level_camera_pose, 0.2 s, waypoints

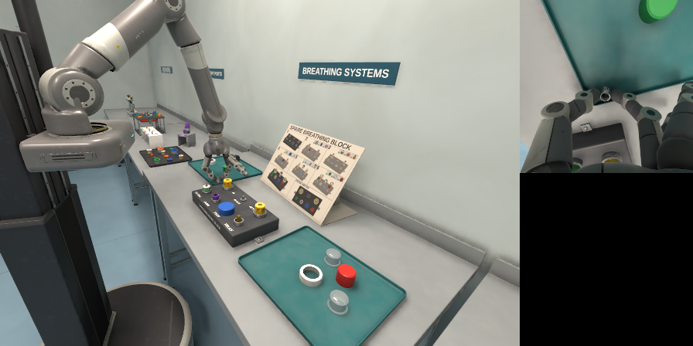R -172 452 1012, 4 100 1, 96 -4 28, 16, tips 0 -23 176, 30 124 158, 0 17 178, -30 122 159. Base. Camera 487, 2 39 92, 100 -4 0
R457613503504600501596496528016t500500500i500500500m500500500r500500500 B500500500

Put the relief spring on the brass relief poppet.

R457610503503600501596496528001t500505498i500487511m500492497r500488510
